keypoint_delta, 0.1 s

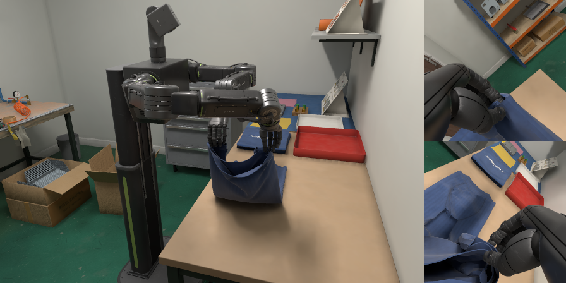R 167 406 946, 0 100 0, 31 0 95, 1, tips 13 35 103, 18 49 105, 3 49 105, -11 42 102, -24 44 92. L -2 405 1002, -3 100 -8, 31 8 95, 0, tips 14 -39 102, 18 -50 105, 3 -46 104, -11 -43 102, -24 -45 92. Base. Camera 1496, -1 37 93, 100 2 0

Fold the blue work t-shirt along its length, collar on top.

R500500500501500504498500496t502519491i499487495m500493497r500500500l500500500 L500500500501500504498500496t502485493i499513495m500503498r500500500l500500500 B500501500
